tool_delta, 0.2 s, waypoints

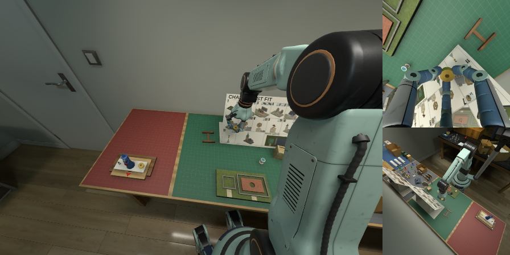R 236 491 457, 0 100 -1, -7 1 100, 23, tips 0 -18 146, 18 11 146, -17 10 146. Base. Camera 656, 0 73 68, 100 0 0

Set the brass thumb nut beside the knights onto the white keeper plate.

R500500500500500500485t500509496i489494495m511494495 B502524529
